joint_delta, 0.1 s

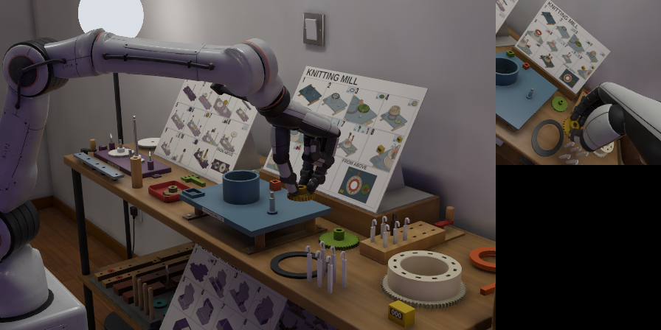R joints 51 14 80 13 77 -86, 540 -386 188, 4 1 -100, 100 7 5, 15, tips 22 48 177, 34 85 178, 9 83 178, -14 61 79, -31 59 72. Torso joints 289. Base. Camera -293 -1416 638, 54 79 -30, 82 -57 -2

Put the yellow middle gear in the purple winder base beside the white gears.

R500500500500499500486t502512497i499494499m500496498r500500500l501500500 B501563500
